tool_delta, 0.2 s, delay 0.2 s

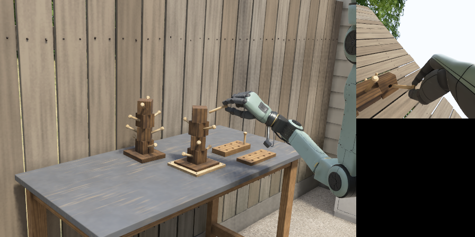R 210 307 1476, -80 11 59, -37 -87 -34, 3, tips 20 40 149, 21 70 151, 8 54 79, -14 51 69. Camera 569, 1 24 97, 100 -4 0

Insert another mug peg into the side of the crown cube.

R503500503501499498497t501507498i501492498m500500499r500500500
